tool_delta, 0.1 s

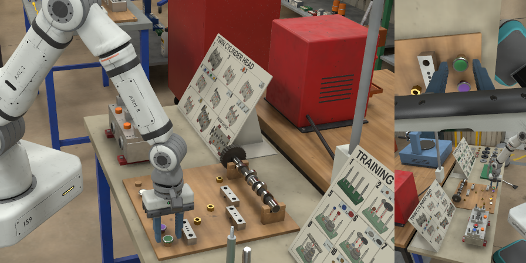R -50 845 1107, 0 100 0, -94 0 -34, 39. Base. Camera 871, 1 46 89, 100 -2 0

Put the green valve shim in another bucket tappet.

R500501504 B500500500
